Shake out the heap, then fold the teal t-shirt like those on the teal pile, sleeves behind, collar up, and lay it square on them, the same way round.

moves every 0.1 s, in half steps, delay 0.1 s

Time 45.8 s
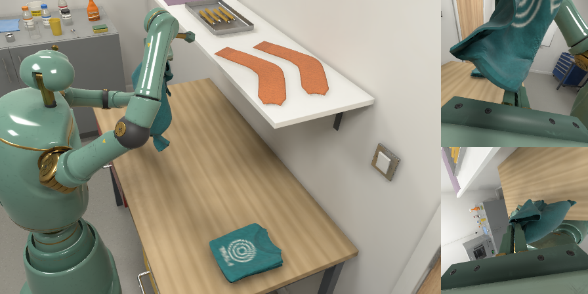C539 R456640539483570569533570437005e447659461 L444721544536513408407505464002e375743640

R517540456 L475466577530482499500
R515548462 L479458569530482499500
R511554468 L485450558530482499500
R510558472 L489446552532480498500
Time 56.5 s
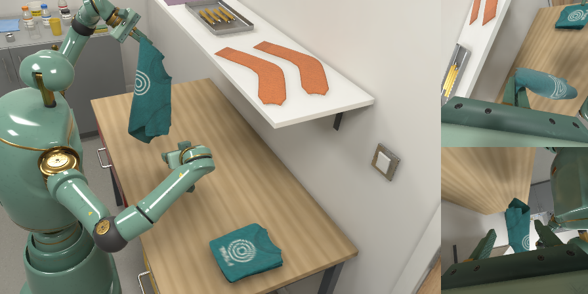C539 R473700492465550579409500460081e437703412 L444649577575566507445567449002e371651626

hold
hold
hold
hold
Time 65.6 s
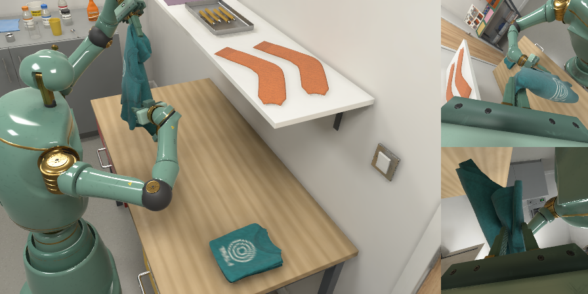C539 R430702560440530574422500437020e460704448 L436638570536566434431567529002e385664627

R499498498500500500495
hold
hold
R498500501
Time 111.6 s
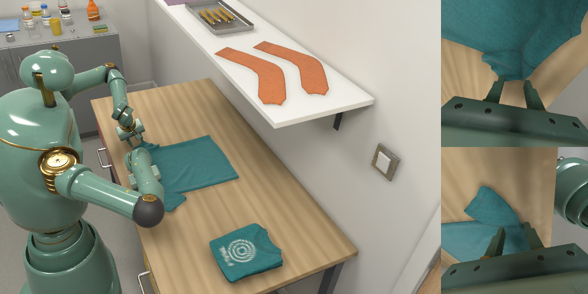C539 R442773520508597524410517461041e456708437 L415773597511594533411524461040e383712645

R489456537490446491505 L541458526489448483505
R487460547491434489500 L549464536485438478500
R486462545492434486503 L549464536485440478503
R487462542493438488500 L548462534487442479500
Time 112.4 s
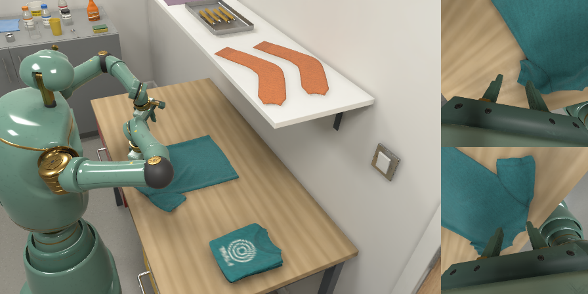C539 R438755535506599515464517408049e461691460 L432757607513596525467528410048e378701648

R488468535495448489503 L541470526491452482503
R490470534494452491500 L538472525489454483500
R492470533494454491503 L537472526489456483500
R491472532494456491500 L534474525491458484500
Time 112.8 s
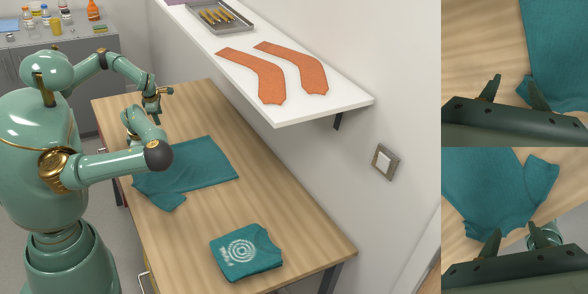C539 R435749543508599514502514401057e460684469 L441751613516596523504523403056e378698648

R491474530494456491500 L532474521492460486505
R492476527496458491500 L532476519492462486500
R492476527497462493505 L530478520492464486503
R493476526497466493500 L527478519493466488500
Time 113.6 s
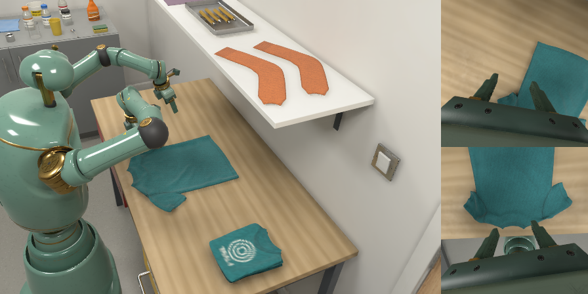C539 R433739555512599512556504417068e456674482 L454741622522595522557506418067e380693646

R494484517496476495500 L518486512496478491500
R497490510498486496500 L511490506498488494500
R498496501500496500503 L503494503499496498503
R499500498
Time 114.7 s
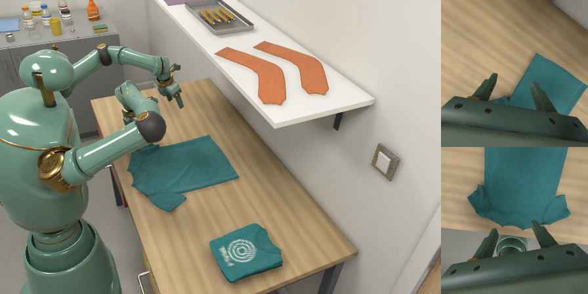C539 R432736558512598512569500427071e454671485 L458739625524594522569500428070e381692646

hold
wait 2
B499503497
B498511489
B497522477
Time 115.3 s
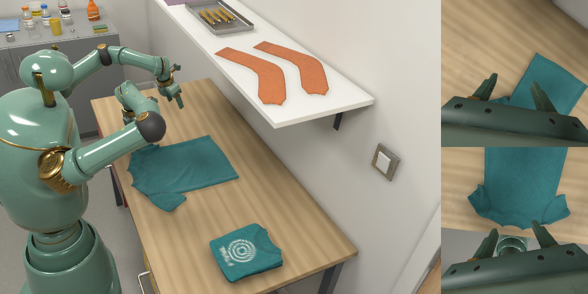C539 R431736558512598512569500427071e454671485 L458739624524594522569500427070e381692646

B495532466
B494540457
B493546450
B493550447
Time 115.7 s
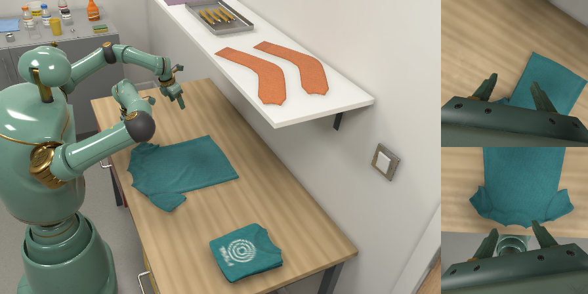C539 R428736560513598511562500421071e444671486 L461739624526594520562500422070e386692652

B493552446
B494550448
B494545452
B494538459
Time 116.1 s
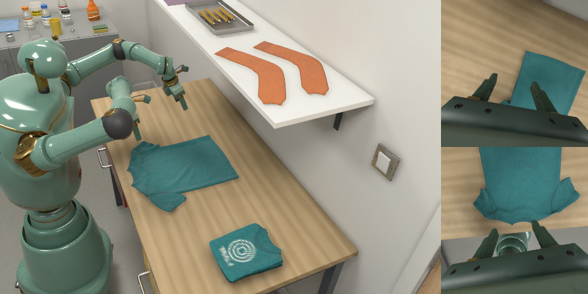C539 R423736565515598509549500413071e428671488 L465739623529594516549500413070e396692662

B495529468
B497519480
hold
hold
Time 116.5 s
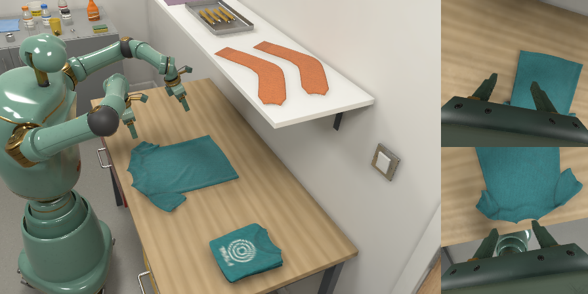C539 R421736567516598507540500409071e418671491 L468739621530594513541499409070e402692666

hold
hold
hold
hold
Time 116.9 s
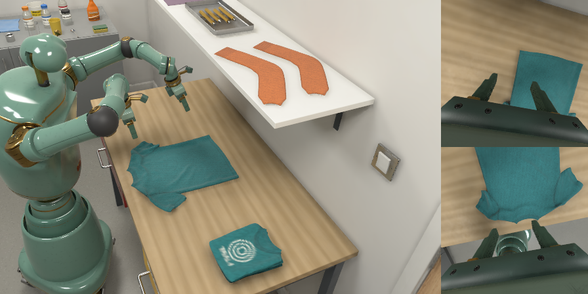C539 R421736567516598507540500408071e418671491 L468739621530594513541500409070e403692667

hold
R497514519500500500495 L509514501501500497494
R498532542501500497489 L521530504501500497488
R496548560 L531546507502500495500
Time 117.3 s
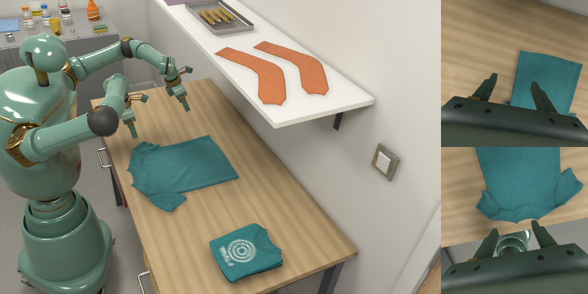C539 R421737568516598507540500408066e418672493 L469740621531594513541500409068e403693667

R497552568502500495496 L535550507502500495494
R494558576502500495500 L539556506503500492500
R494562580504500494495 L542560507503500492495
R495564584 L542562509503500492500
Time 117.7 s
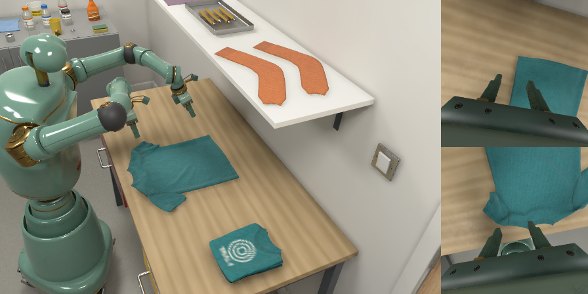C539 R420748582518598507540499408056e421677508 L476750622534593515541500409052e405699664

R497564583504500494495 L542562507503500492494
R496562580 L542558507503500492500
R493558574502498495495 L539554506503502492494
R496548564503498497500 L533546506501502493500
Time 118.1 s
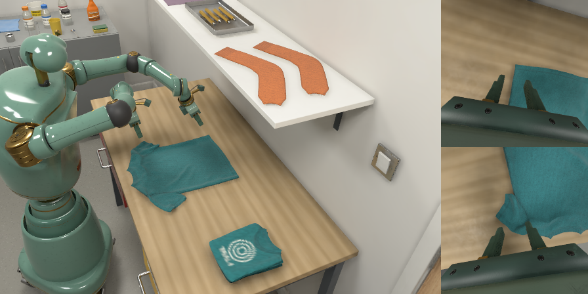C539 R420762599521597509540499408046e420687525 L485763624538591517541500409041e408708660

R497538551503500497500 L525538503501500493500
R499522530503500497500 L515520500
hold
hold
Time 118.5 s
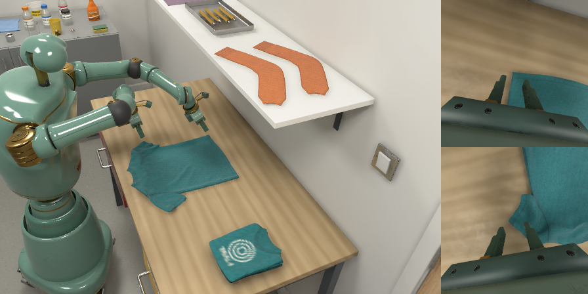C539 R419770610523597510540499408041e417693536 L491771625541589518540500409035e410713657

R497498499 L498498501
hold
hold
hold
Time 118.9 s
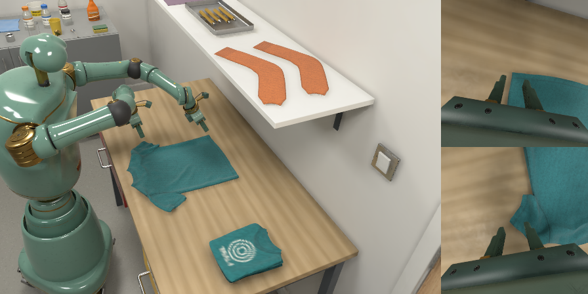C539 R419770610524597510540500408041e417693536 L491771625542589518540500409035e410713657

L500496500
hold
hold
hold
R503520503497500499500 L504518500497500499500
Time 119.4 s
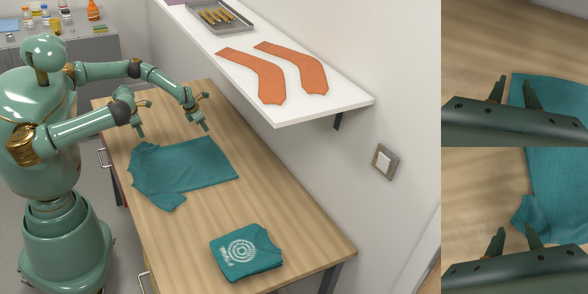C539 R419770610524597510540500408041e417693536 L491771625542589518540500409035e410713657

R505540507494500496497 L511536500492500497500
R505552507491500495500 L513546501491500495500
R505550507492500497500 L512542502491500495500
R503540503495500498500e495538515 L504536500
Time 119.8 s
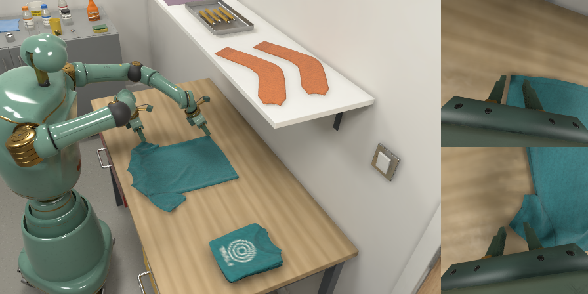C539 R421778611526596506540495409038e415697540 L493778625544589514540495409035e410717656

R501532502e500536504 L502530499
R500524500e502528499 L500524500
R497518499e501518497 L500516500
R497510499 L498508501
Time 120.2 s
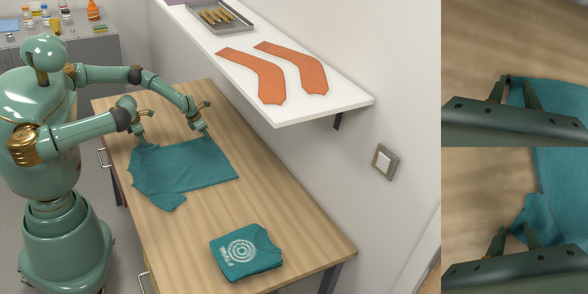C539 R421785611526596504540493409037e415704542 L494784625544589513540493409035e409721655

hold
hold
R497506499498500501494 L499502498500500500493
R498506496498500501488 L500502496500500500487
hold
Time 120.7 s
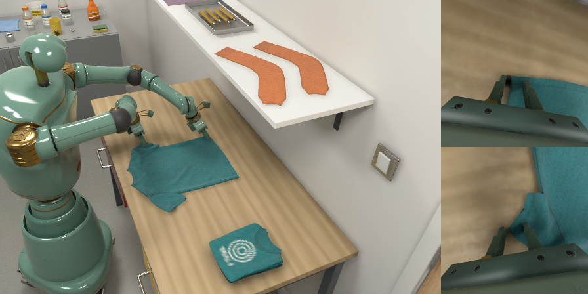C539 R421785611526596505540494409036e415705542 L494785625544589513540493409028e409721655

R501506493498500501493 L502502495500500500494
L502502495
R502506495500500500494 L502502495498500501494
R502506495
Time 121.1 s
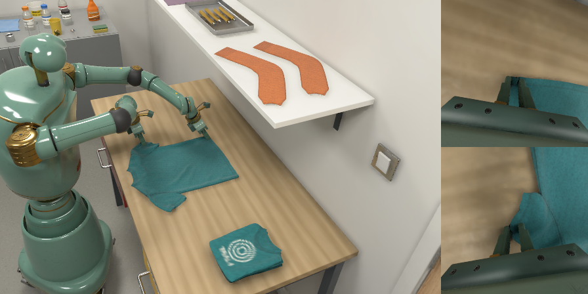C539 R421785611526596504540493409019e415705541 L494785624545589513540493409016e410721654

R502506495500500500496 L501502497500500500497
L502502495
R502506495500500500495 L502502495501500502495
hold
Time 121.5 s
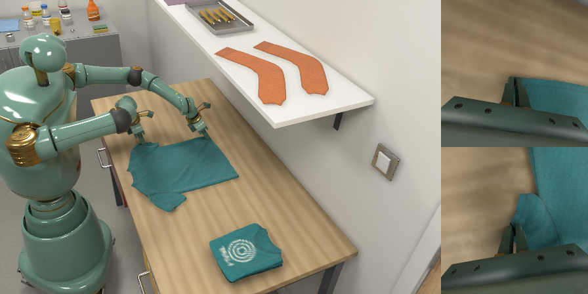C539 R421785610526596505540493409007e416705541 L495785623545589513540493409005e410721654

R502506495 L501504497
hold
hold
hold
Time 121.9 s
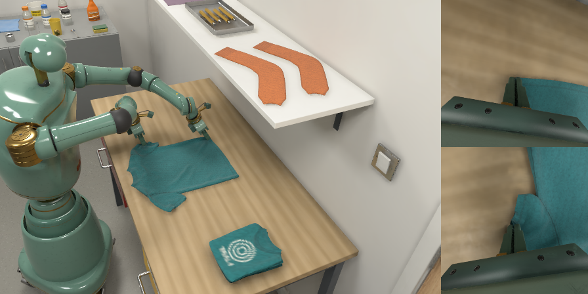C539 R421785610526596505540494409003e416704540 L495785623544589513540493409002e410721653

R503496492 L502498495
R505484487 L503492492
R508472484 L503484492
R508464482 L503478492
R507458480 L503474490
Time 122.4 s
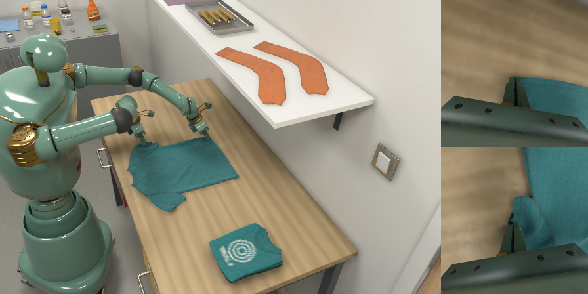C539 R423782608526596505540493409003e417702538 L496784622544589513540493409002e411721652

R509456479 L504474490
R505470487 L503482492
hold
hold
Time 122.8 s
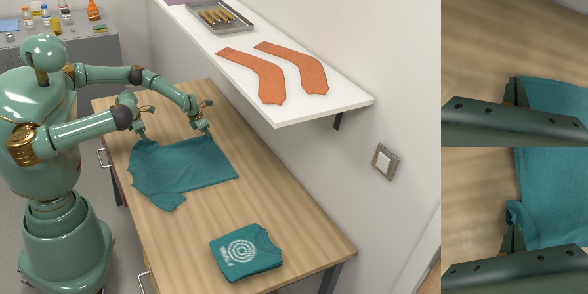C539 R424774604526596505540494409003e419696533 L496779620544589513540493409002e412719651

hold
R500496496 L499498498
R507482480504500505500 L503494490504500498500
R515466464507500508500 L506488483507500497500
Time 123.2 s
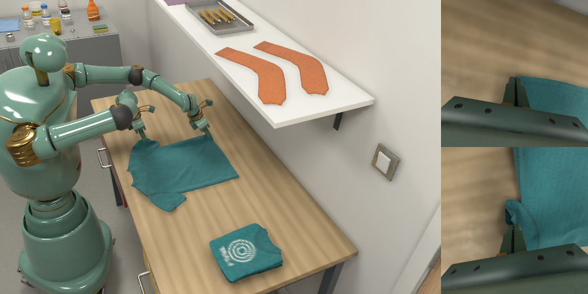C539 R424774604526596504540493409003e419696533 L496779620544589513540493409002e412719651

R520456453511500511500 L508486477511500495500
R521456450511500511500 L509486479511500495500
R522468448513500510500 L509490479508500499500
R525480445514500507500 L507494480507500501500e512490467
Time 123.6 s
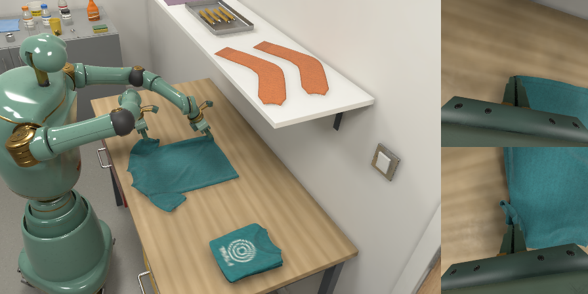C539 R428766595520597511540502408003e423692519 L498777616546587518540498408002e414718647

R523488441516500507500e514518408 L508496477508500503500
R523492441516500507500e509520406 L510496477508500503500
R525504440516500508500 L510500477508500503500
R526518442515500509500 L508504477508500503500
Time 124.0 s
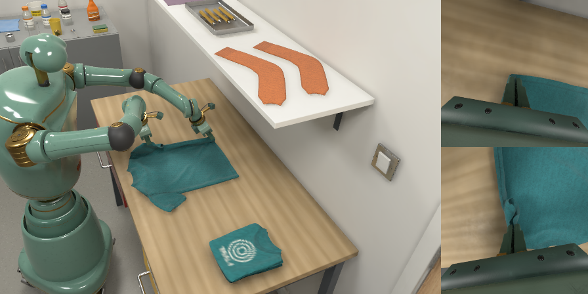C539 R433763583515596522540514409003e426694500 L500776612545587523540503408002e416716639

R525526440514500507500 L508508477508500503500
R525528440516500507500 L508508477508500503500
R522536443516500507500 L509512479510500503500
R521546450516500507500 L508514482510500503500
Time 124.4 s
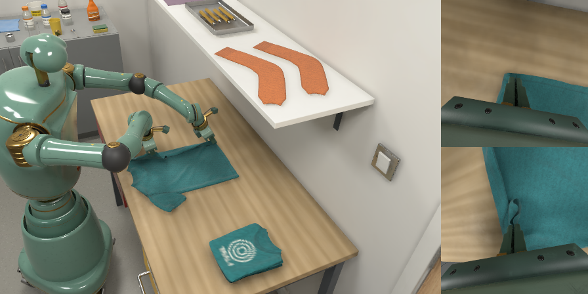C539 R439767570510594533539526412003e424701482 L502777607542586527540509409002e418718629

R518546460514500507500 L505516485508500503500
R516540465511502506500 L504514488505500502500
R512532471510502504500 L503510490505500502500
R509526475508500503500 L503508492
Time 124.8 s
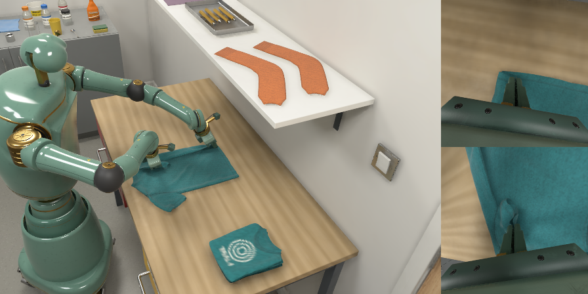C539 R443777561506591542537537415003e420710470 L504780604540586532540515409002e417720618

R505514485505500502500 L500504494503500501500
hold
hold
hold
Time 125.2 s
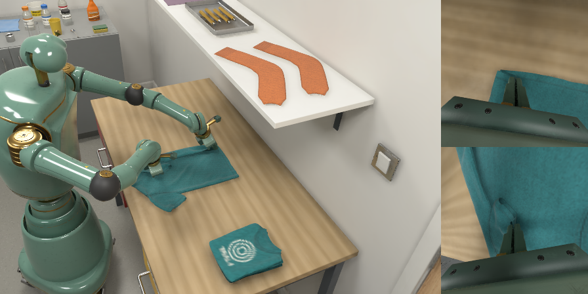C539 R444780558504589546537541416003e418713466 L504782602540585534539517410002e417721612

R501500493 L503500497501500497500
R505502485 L506500493500500496500
R507502480 L506500489500500494500
R506502478 L506500489500500494500
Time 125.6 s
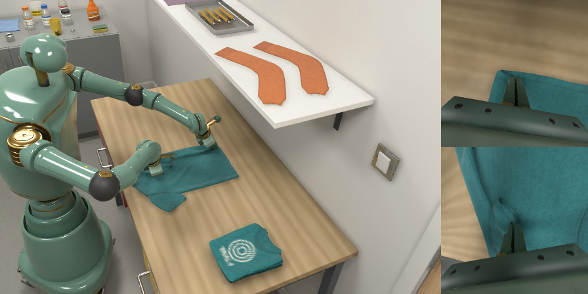C539 R445781556505589545537541416003e418713465 L505782602541585534540517410002e417721611

R507502480 L506500489500502494500
R506502483 L505500491500502494500
R503500490
hold
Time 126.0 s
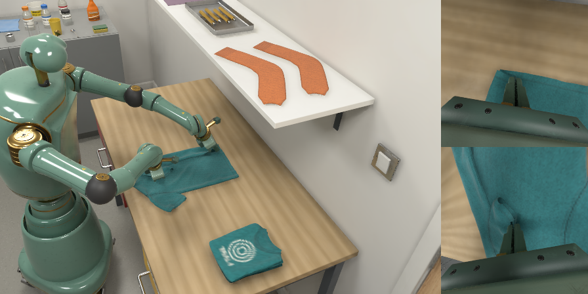C539 R446781552505589545537541416003e416713462 L506782599545583533540514409002e416721610

L500498500
hold
hold
R498498501500500500514 L498498501500500500514
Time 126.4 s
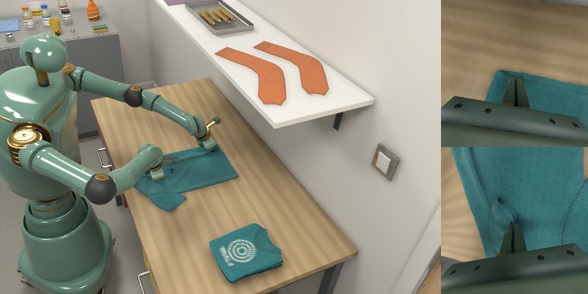C539 R446781552504589545537541416003e416713462 L506782599545583533540514409002e416722610

R498498501500500500509 L498498501500500500509
hold
hold
R499500498500500500511 L500498500500500500511
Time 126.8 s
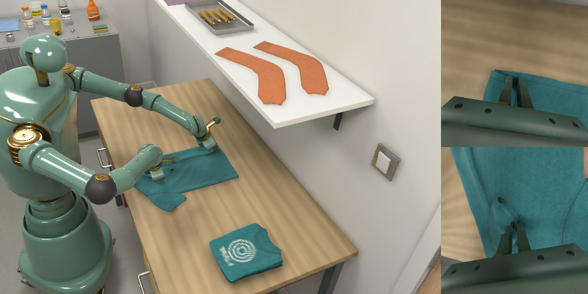C539 R446781552504589545537541416012e416713462 L506782599545583533540514409011e416721610

hold
hold
R498498501 L497500499
hold
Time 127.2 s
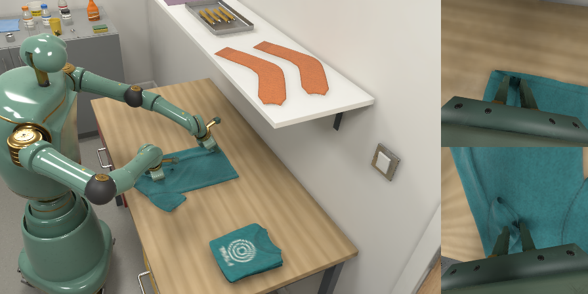C539 R446781552504589545537541416023e416713462 L506782599545583533540514409022e416721610

R499494498 L497494499
R500486496499500498500 L498486496
R503478490497500499503 L498478494497500499503
R504474488497500499500 L497474493
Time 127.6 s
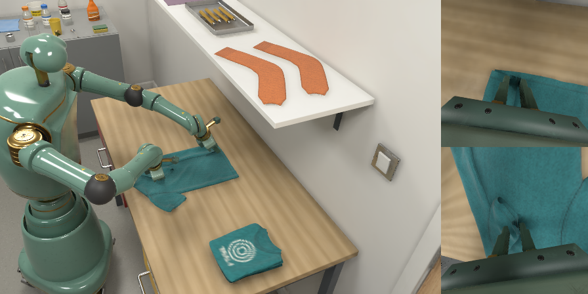C539 R446780551505589545537540416023e416713462 L506781599545583533540514409022e417721611

R504470488497500499500 L494470491497500499500
R503466486497500497505 L495466487495500498505
R511462478494504496500 L482458488494502500500
R518460471491512495505 L459454489491508506505e504466574
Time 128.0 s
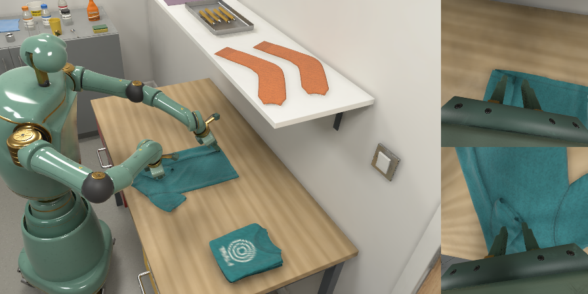C539 R447774549506590543537538415031e415709460 L506775597546583531540511409030e418718615

R527458465490518496500 L442450491491512510500e501460586
R528458463490520496505 L434450492492514512505
R527458461489520494500 L435450490492514512500
R527458461489520494505 L435448490490514513505
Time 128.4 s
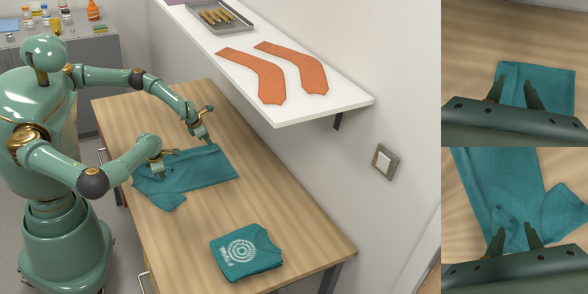C539 R452766542513592536528532409041e413702457 L495766595544587522532508406040e418711631

R525458462487520495500 L435450490490514513500
R527458461487520495505 L435450490490514513505
R527458461489520494500 L435450490492514512500
R527458461490520496500 L435450490492514512500
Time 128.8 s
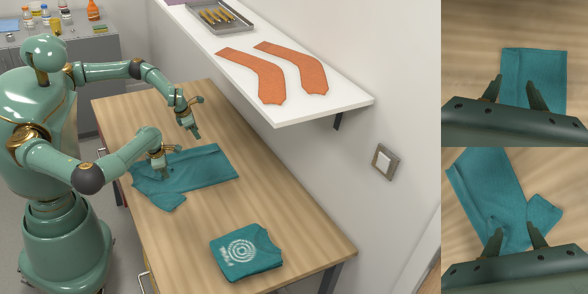C539 R458757533521594526516523404051e411696455 L482755593539591512522504403050e416705643

R528462467490520496500 L428456482494516511500
R527470476490520496505 L415466472496520512505
R526476483490520496500 L407474467498522512500
R523476486490518497503 L408478466500522511503
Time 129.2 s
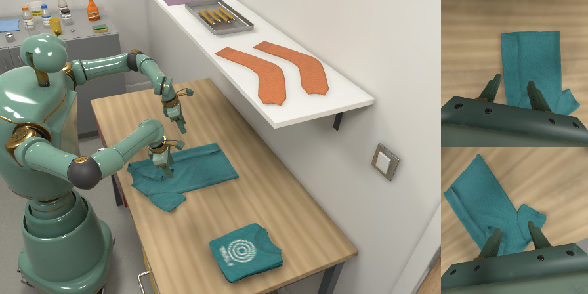C539 R464749526527595516502516401056e411690456 L467746589533594504510500401055e413699650

R521476487490516497500 L414480468500522511500
R520478485490516497503 L419480470500522511503
R521480487490516497500 L424480473502520510500
R517482489492514497503 L427482474502518510503
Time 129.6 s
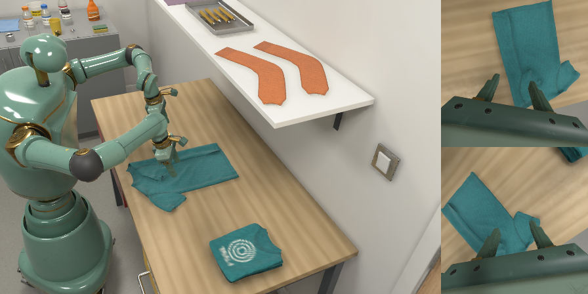C539 R468745523530595506490509401062e412686459 L449742583527596499495501400061e411693652

R515482490492514497500 L431484474501518508500
R515484490492512497503 L436484476499516509503
R515484490493512499500 L442486478499514509500
R512486493495510498500 L447488481500512506500
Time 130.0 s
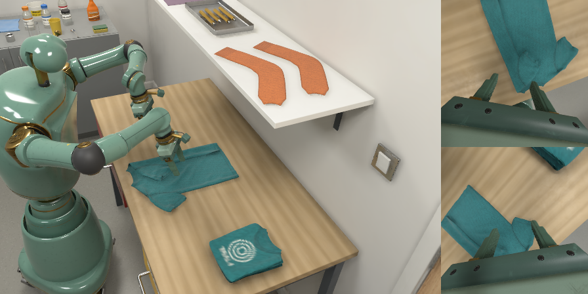C539 R472741521532595497480504402068e413683463 L435739578522597497482501402067e411688651

R510486492495510498500 L452488483500512506500
R510488492495508498500 L457488485500512506500
R507492495497506499500 L469492489e502498495
R504496498500504500503 L485496495501504502503
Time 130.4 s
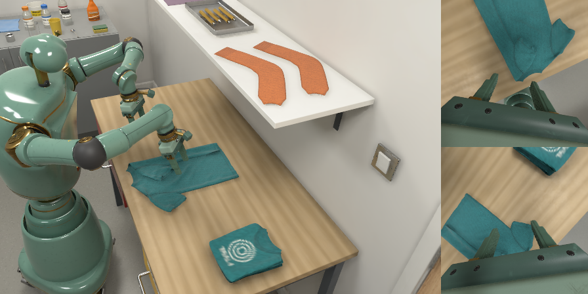C539 R475738519533594491473500404068e413681465 L425736574518598495474500404067e410685649

R500498500
L500500500500500500500
hold
hold
hold
